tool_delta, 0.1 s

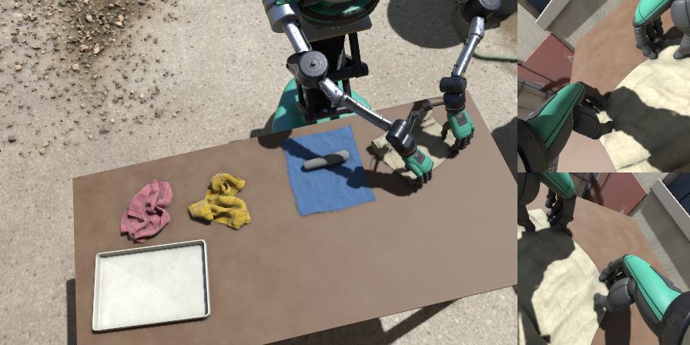R 441 1339 605, 0 100 0, 83 0 -56, 28, tips 15 25 124, 21 68 126, 4 68 125, -13 67 122, -27 72 109. L 572 1339 716, 0 100 0, -43 0 90, 30, tips 15 -24 124, 21 -69 125, 4 -68 125, -12 -69 122, -27 -71 109. Base. Camera 2154, -6 91 42, 100 7 0

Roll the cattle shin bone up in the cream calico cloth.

R499496504501500500491t500504500i500493499m500495500r500494500l500495500 L499502503499500500492t500495500i500504500m500505500r500505500l500505500 B500500500
